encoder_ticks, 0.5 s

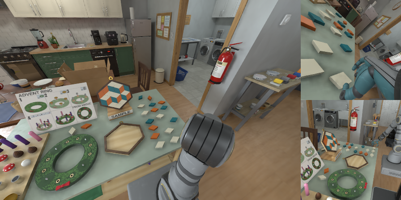R joints -4 2 -66 138 66 25 -96, 289 -261 845, -1 1 -100, 92 -39 -1, 27, tips 13 12 91, 13 66 91, 5 37 62. Torso joints 465. Base. Camera 18 126 1449, 72 -29 -63, -38 -93 0
1999,2067,1303,3623,2803,2334,958,27,13,12,91,13,66,91,5,37,62,465,0,0,2048

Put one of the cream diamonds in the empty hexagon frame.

2030,2158,1330,3637,3006,2376,796,27,13,12,91,13,67,91,5,37,62,465,0,0,2048
